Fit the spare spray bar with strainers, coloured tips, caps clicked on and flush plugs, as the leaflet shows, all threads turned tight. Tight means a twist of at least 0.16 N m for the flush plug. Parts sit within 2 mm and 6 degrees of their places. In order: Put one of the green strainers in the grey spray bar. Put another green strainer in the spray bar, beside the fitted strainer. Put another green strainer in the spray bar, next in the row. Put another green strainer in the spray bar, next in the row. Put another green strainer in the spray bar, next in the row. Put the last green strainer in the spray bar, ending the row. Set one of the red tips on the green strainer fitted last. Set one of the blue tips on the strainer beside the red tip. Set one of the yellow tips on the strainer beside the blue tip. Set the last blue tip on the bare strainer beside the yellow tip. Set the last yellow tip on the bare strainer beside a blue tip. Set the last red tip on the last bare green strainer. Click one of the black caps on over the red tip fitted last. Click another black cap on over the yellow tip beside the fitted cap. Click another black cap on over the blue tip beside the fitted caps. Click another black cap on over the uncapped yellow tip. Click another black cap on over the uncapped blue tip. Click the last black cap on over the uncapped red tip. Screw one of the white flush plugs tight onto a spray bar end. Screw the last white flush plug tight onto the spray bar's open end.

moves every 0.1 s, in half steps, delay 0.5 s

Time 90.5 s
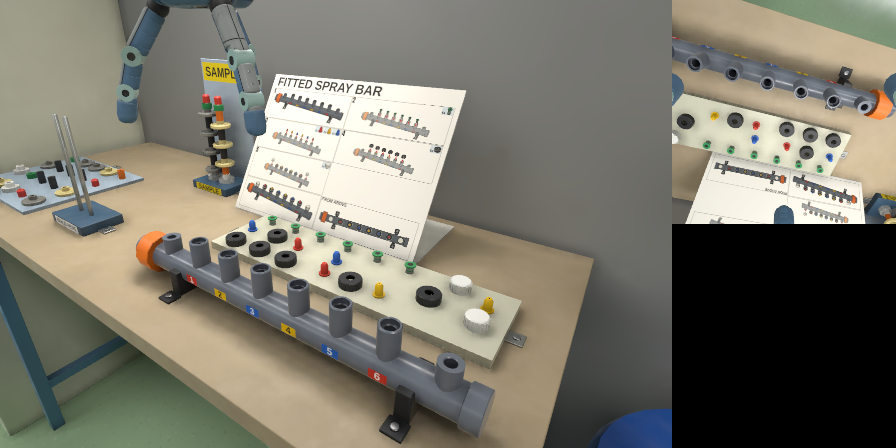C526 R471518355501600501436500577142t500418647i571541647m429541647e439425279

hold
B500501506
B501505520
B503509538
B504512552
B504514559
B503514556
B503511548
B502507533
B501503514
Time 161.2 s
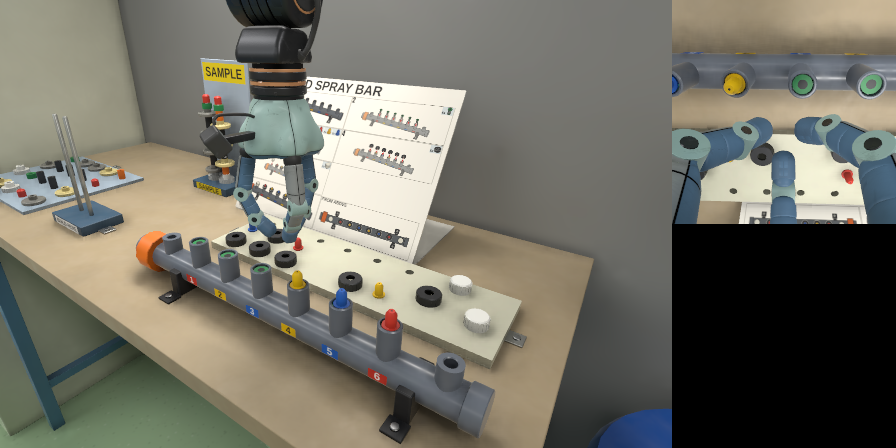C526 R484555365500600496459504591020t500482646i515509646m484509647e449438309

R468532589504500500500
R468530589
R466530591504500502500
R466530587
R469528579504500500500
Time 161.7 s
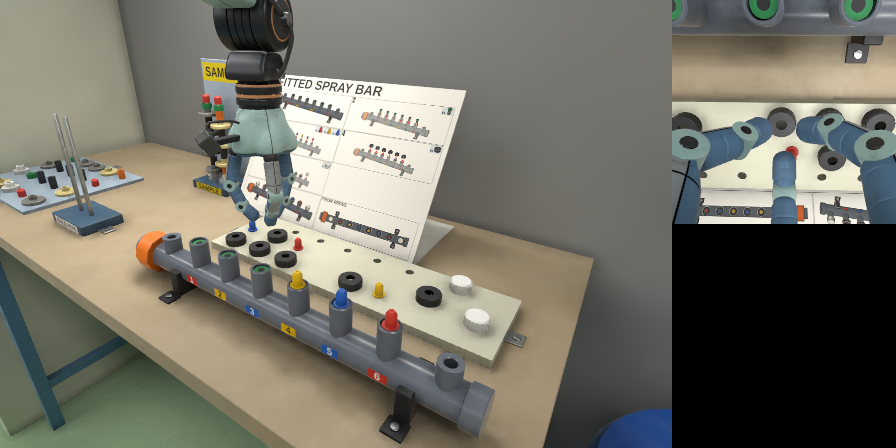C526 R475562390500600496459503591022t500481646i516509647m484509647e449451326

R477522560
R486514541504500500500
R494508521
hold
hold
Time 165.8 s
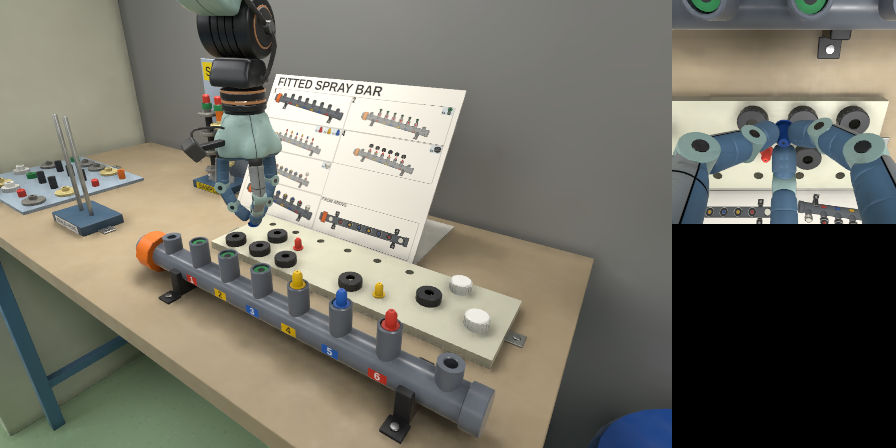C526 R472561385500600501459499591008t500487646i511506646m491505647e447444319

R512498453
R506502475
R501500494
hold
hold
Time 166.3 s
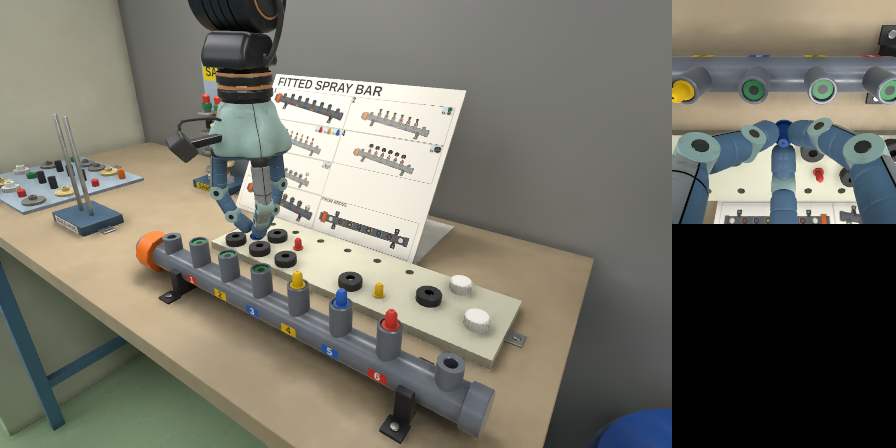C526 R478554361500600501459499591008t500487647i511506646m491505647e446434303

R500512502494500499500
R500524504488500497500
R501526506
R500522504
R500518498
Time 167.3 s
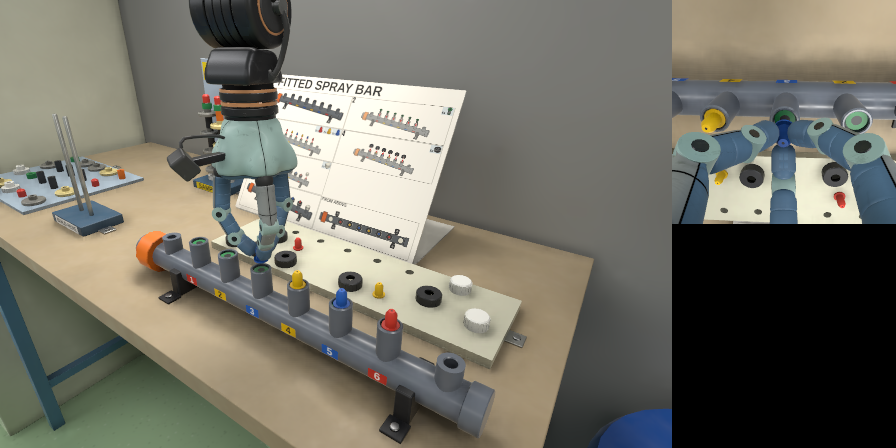C526 R479560357501600494459506591008t500487647i511506646m491505647e448436307

Rt500497500i503502500m497501500
Rt500495500i504502500m496502500
hold
Rt500498500i502501500m496503500
Ri501501500
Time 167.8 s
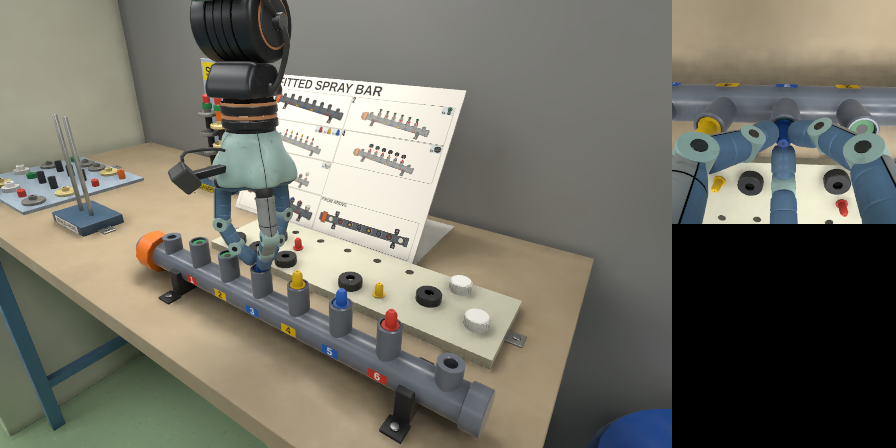C526 R479562357502600495459506591009t500487646i511506646m490505647e448437308

hold
hold
R500480500
R506464501
R533476509500496502500
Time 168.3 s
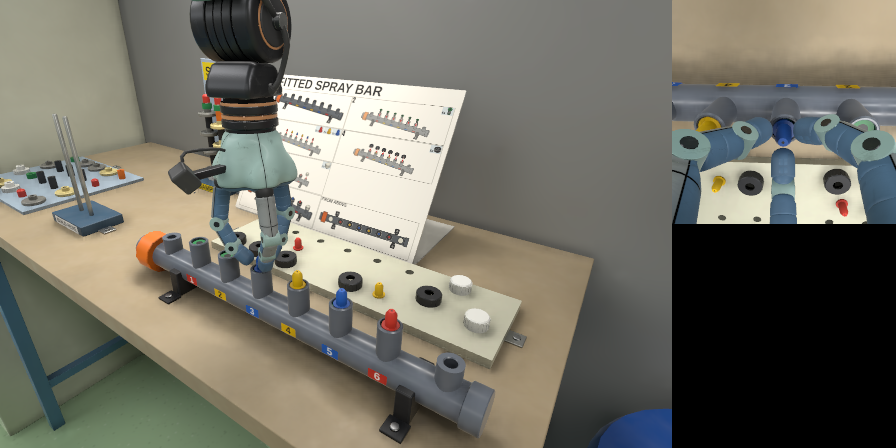C526 R479562357502600495459506591019t500482646i515508646m485508647e448437308

R562500518502492502500
R581522525502490502500
R585536524502490500500t500499500i501501500
R585542524504492500500
R585540524504492500500
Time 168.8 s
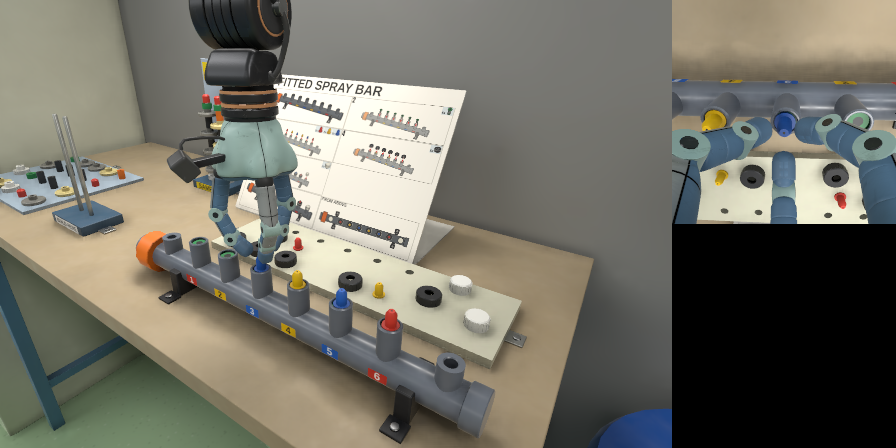C526 R480557357502600495459505591020t500482646i516509647m484509647e448436306

R578538523504490500500
R572536519504490500500
R556528515504492500500
R539520510504492500500
R519510506
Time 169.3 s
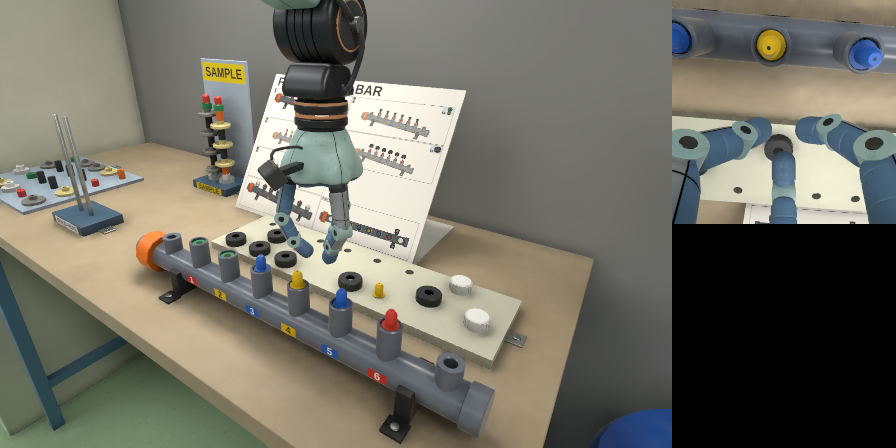C526 R502564364500600497451503587021t500481646i516509647m484509647e462448315

hold
hold
hold
R500516500
R500534500
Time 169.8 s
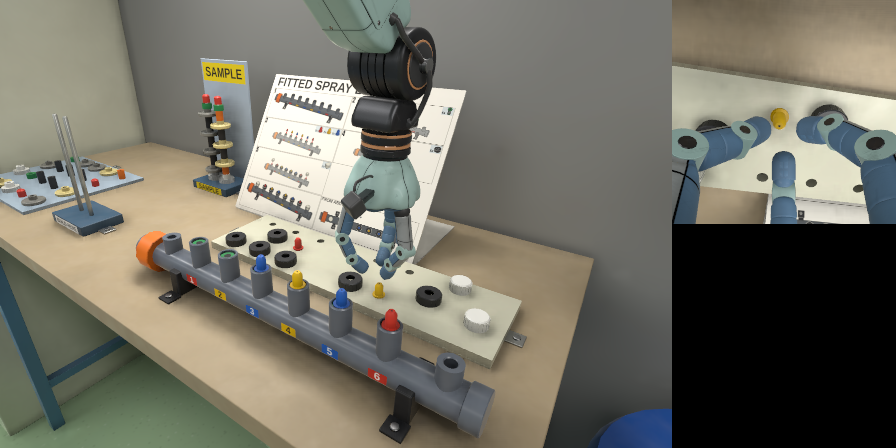C526 R517572368499600499444500583022t500481646i516509647m484509647e470457318

R500536500
R500528500
R500516498
hold
R500500500
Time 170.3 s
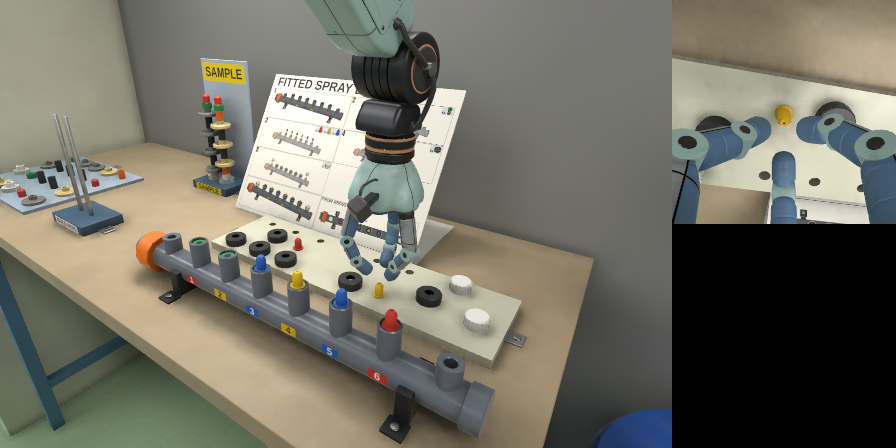C526 R518574368500600500444500583022t500481646i516509647m484509647e471459319

Rt500505500i496498500m505498500
hold
Rt500505500i496498500m505497500
Rt500505500i496497500m505497500
Rt500504500i496497500m505497500
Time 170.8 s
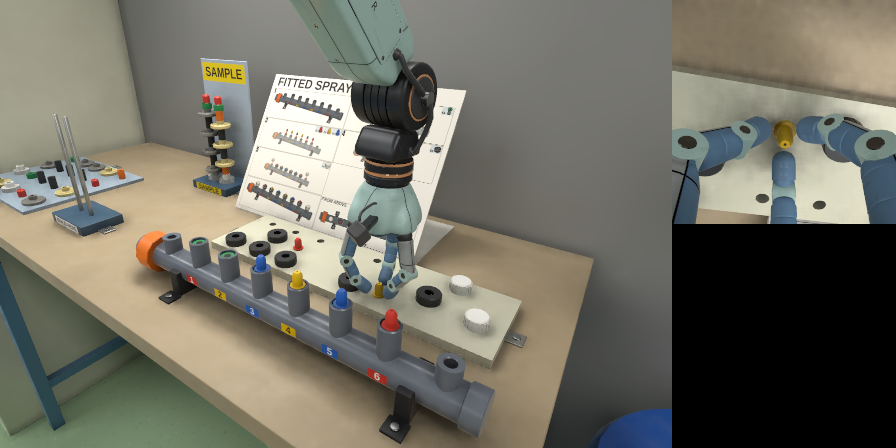C526 R518579368500600500444500583022t500481646i516509647m484509647e472461320

Rt500505500i495497500m505497500
Rt500502498i496498497m504497497
Rt500504497i494497496m506496495
hold
Rm506497497
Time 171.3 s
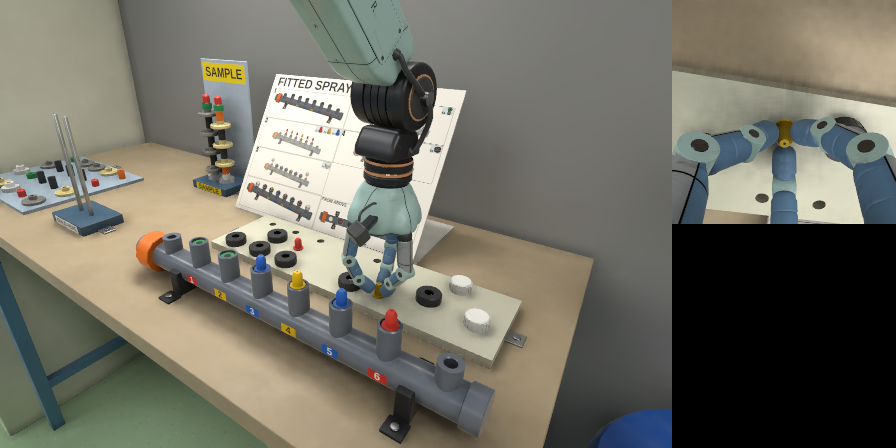C526 R518579368500600500444500583009t500488647i512507647m490506648e472461320

hold
hold
R500484500
R494466501
R470456499500504500500
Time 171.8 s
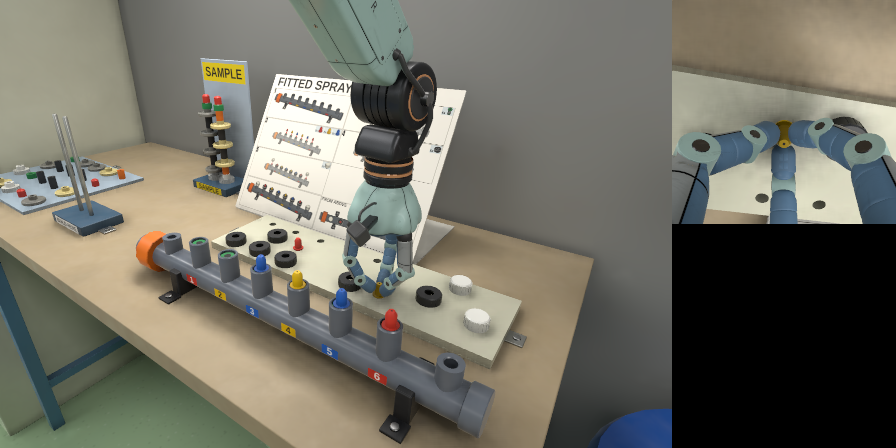C526 R518579368500600500444500583008t500488646i511506646m490505647e472461321

R444452497500506500500
R425452497500508500500
R415456494500508500500
R409458494500508500500
R409458496500508502500
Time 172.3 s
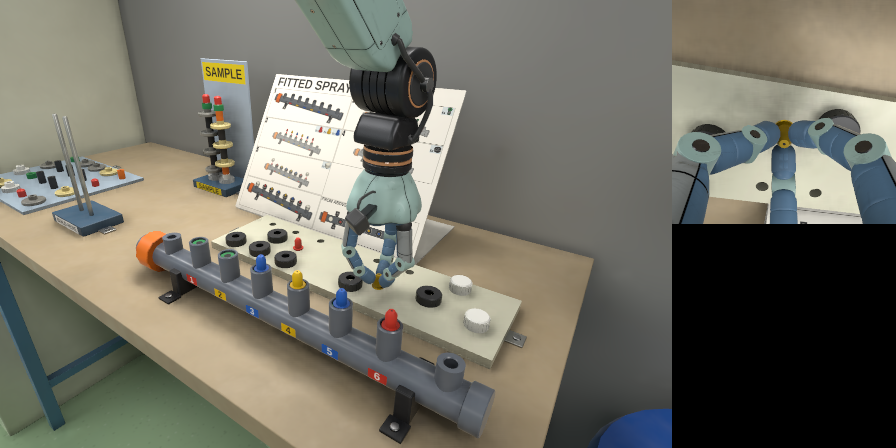C526 R515574368500600500445500584008t500488646i511506646m490505647e469456319

R409460496498506502500
R407460494498506502500
R411470494498508502500
R419480495500508502500i496496497
R436490498500508502500
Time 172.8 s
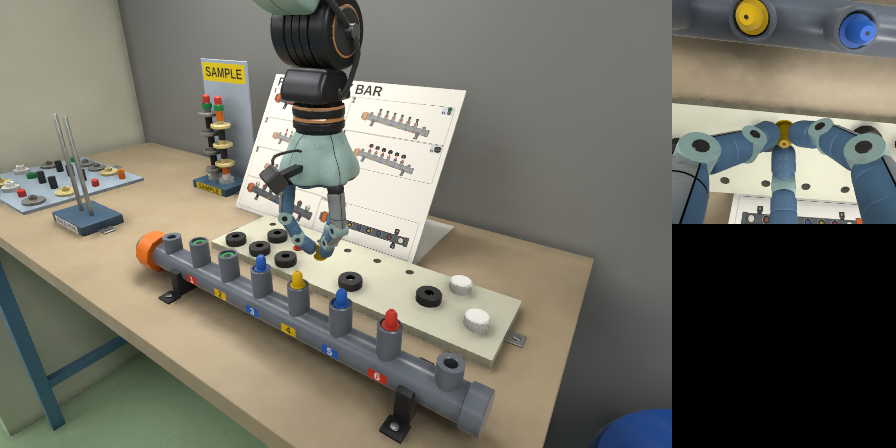C526 R492561367501600501451500587008t500488646i511506646m490505647e455442312

R454496498498506502500
R476500500
R492500501500502500500
R500500500
hold
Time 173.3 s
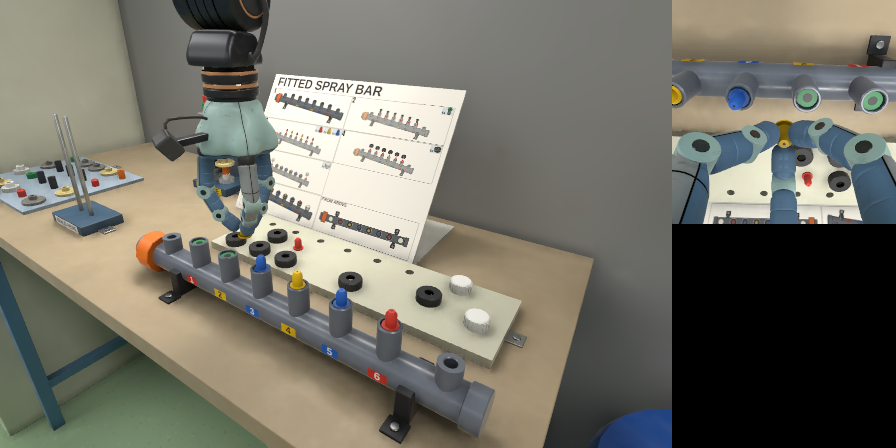C526 R470554365500600500458500591008t500488646i511506646m491505647e443434306

hold
hold
R500514502498500498500
R502526502496500496500
R502526502
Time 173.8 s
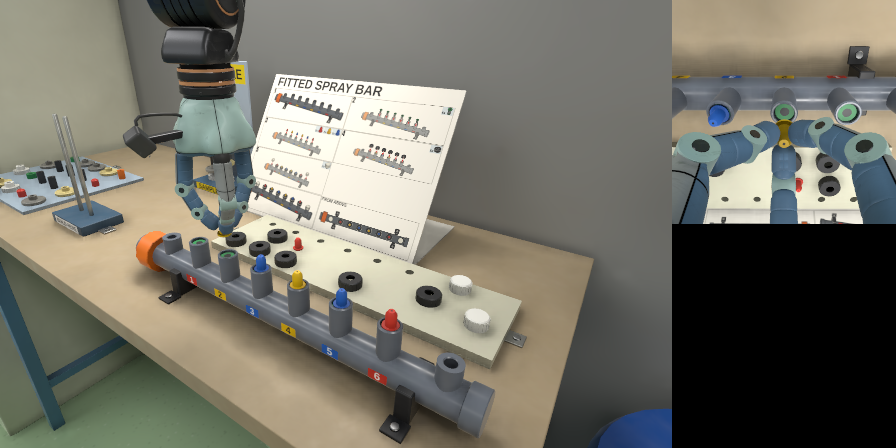C526 R467554365500600500459500591008t500488646i511506646m491505647e442434305

R500522500
R500518498
R500512500
R500510500
R500508500t500503499i496498499m504498498
Rt500501499i499499499m502499499
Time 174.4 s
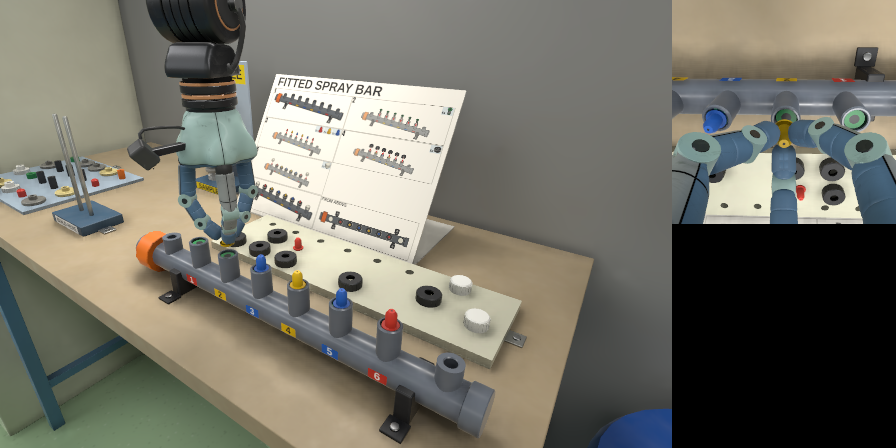C526 R467559366502600498459502591008t500488646i511506646m491505647e443436309

Rt500499500i501500500m499501500
Rt500497500i503502500m497502500
Rt500496500i504502500m496502500
hold
Ri501501500m496502500
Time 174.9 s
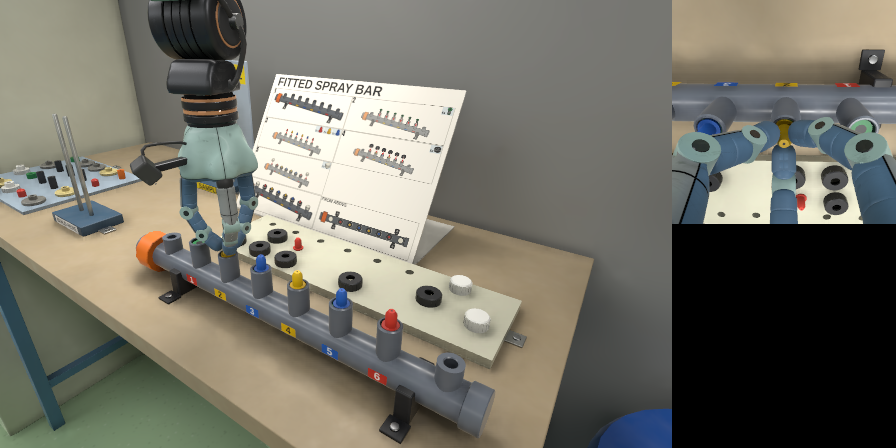C526 R467562365502600498459502591008t500488646i511506646m491505647e443437311

Rt500499500
Ri500501500
hold
hold
R500480500
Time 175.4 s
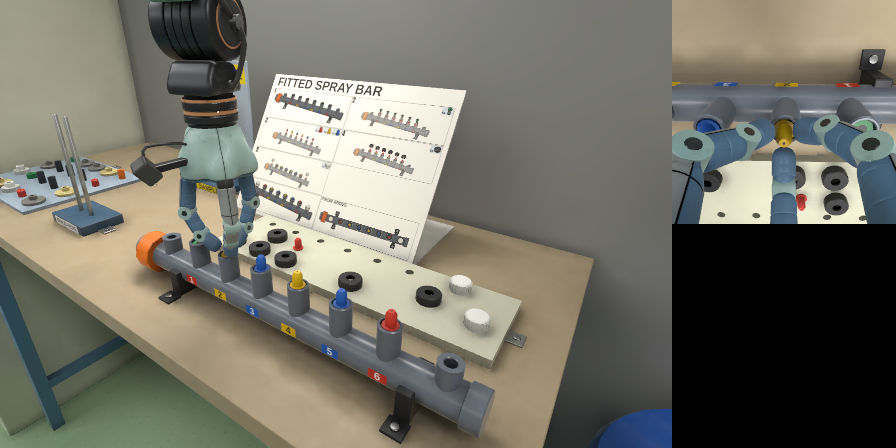C526 R467562365502600498459502591017t500483646i515508646m487507647e443437311

R503464506
R517474533
R532500561t500499500i501500500
R541522577500500502500
R543536578t500499500m499501500
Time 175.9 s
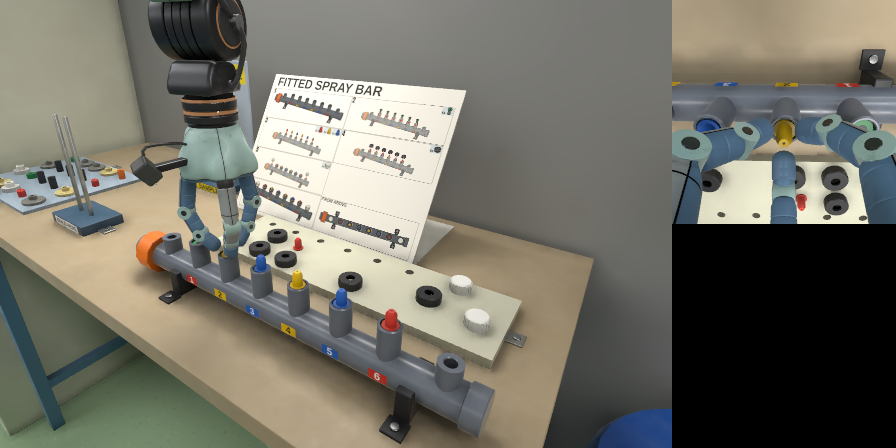C526 R467560365502600498459502591019t500483646i515509646m484509647e443436310

R543540578
R542542581504500500500
R539540577
R536536569
R529528552502500500500
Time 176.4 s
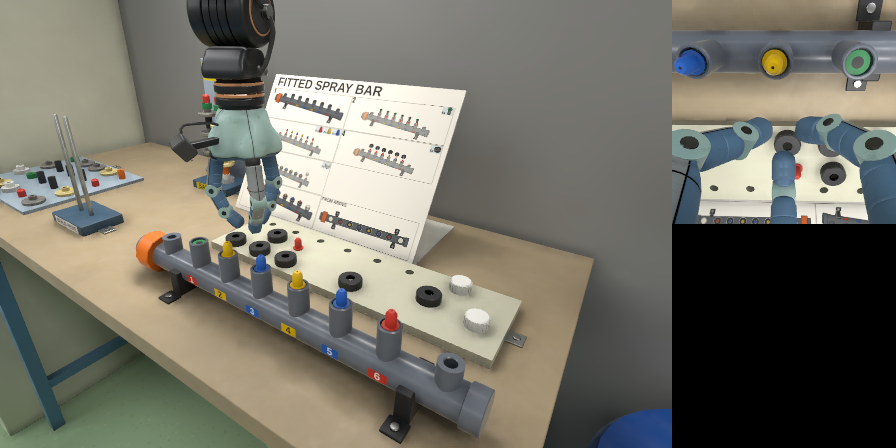C526 R475561381501600498459502591021t500482646i516509646m484509647e448445319

R519520536
R510510519
R505502506502500500500
hold
R500500500
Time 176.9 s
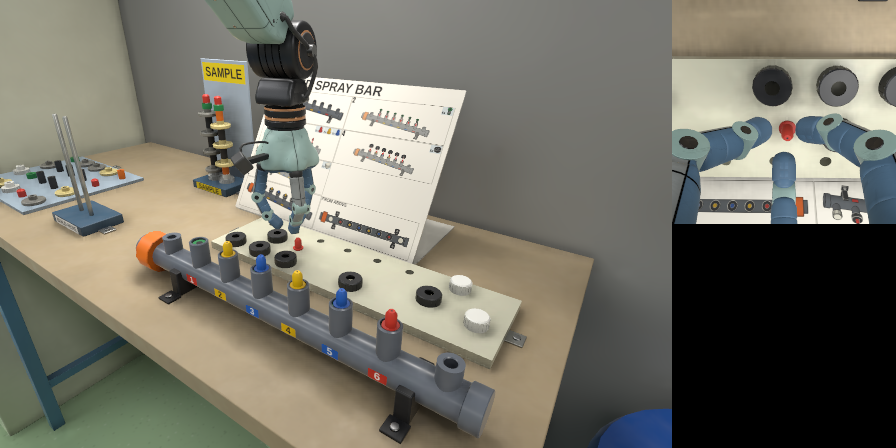C526 R485571400500600499459501591022t500481646i516509646m483510647e455462333

R498504500
R500518500
R500532500
R500534500
R500528498
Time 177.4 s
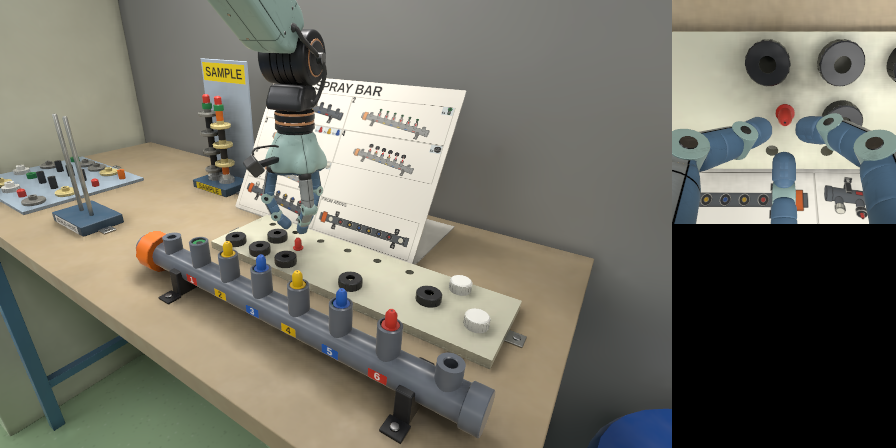C526 R487572402500600500459500591022t500481646i516509646m483510647e456464335

R500516498
R500504500
hold
Rt500504500i496498500m505497500
hold
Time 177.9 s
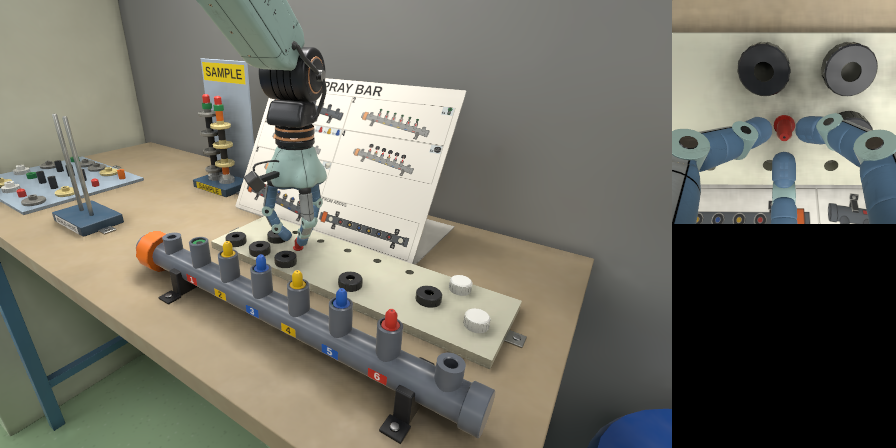C526 R487579402500600500459501591022t500481646i516509646m483510647e456468337

Rt500504500i496498500m505497500
Rt500504500i495498500m505497499
Rt500504500i496498500m505497499
Rt500504500i495497500m505497500
Rt500502499i497498498m503498498
Rt500504498i494496496m506497496
